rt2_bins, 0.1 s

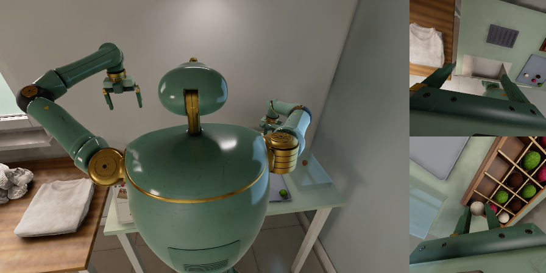R 563 -430 80, 0 1 -100, 66 75 1, 31. L 425 277 433, 0 0 -100, 0 -100 0, 110. Base. Camera -433 5 891, 79 -5 -61, -9 -100 -3

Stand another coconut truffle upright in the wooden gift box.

0 128 128 125 128 128 128 190 128 128 128 128 128 128 0 128 128 128
